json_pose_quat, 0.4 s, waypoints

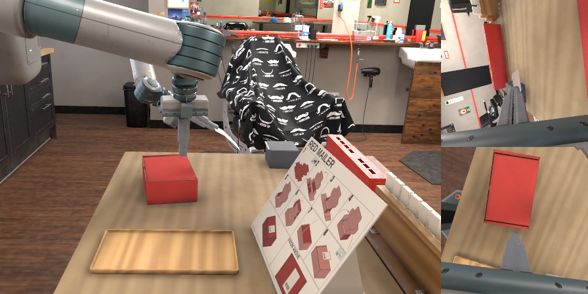R 509 34 177, 0 14 -99, 100 2 0, 0. L 645 251 185, 87 -6 -49, -49 4 -87, 0. Base. Camera 346 -1201 594, 21 93 -31, 98 -21 3
{"right": {"position": [0.509, 0.034, 0.177], "rotation": [0.050, -0.700, -0.711, -0.049], "gripper": 0.000}, "left": {"position": [0.645, 0.251, 0.185], "rotation": [0.343, -0.588, 0.633, -0.369], "gripper": 0.000}, "base": [0.000, 0.000, 0.000]}

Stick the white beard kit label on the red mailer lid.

{"left": {"position": [0.497, 0.171, 0.187], "rotation": [0.343, -0.623, 0.617, -0.338]}}
